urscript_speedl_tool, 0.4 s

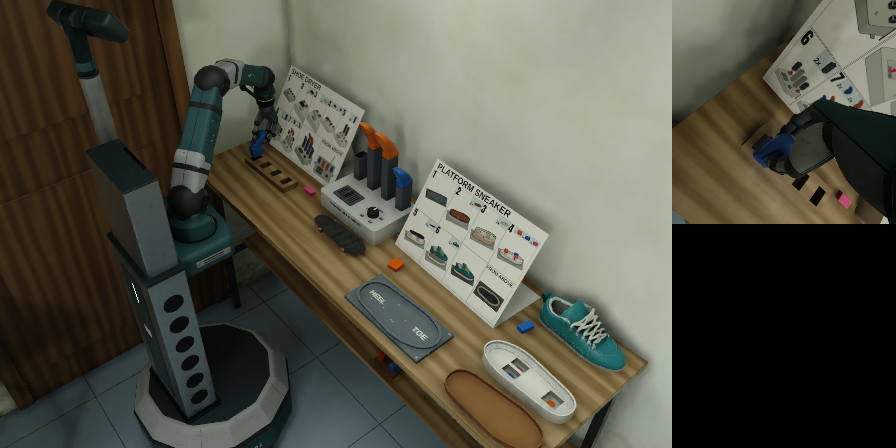R -303 1269 1942, -44 80 -41, 59 60 54, 25, tips 15 26 124, 21 66 126, 4 65 125. Base. Camera 1370, -1 66 76, 100 2 0

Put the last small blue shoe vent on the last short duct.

speedl(in_tool([-0.146, -0.019, -0.092, -0.01, 0.89, 1.17]), a=5)
rq_move(229)
set_thumb([0.000, 0.000, 0.000])
set_index([0.000, 0.000, 0.000])
set_middle([0.000, 0.000, 0.000])
set_base([0.000, 0.000, 0.000])
